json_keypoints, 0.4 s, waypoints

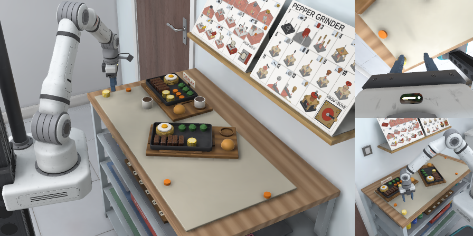R 327 488 948, 1 -1 -100, -21 -98 1, 53. Base. Camera 180 -1333 1968, 20 81 -55, 97 -24 0
{"arm": {"points": [326.7, 489.0, 1067.6, 335.1, 523.7, 947.4, 319.7, 452.8, 947.8]}, "base": [0.0, 0.0, 0.000]}

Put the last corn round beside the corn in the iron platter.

{"arm": {"points": [293.1, 549.0, 1040.7, 303.2, 584.2, 920.8, 282.8, 514.6, 920.6]}, "base": [-0.1, 0.0, 0.000]}
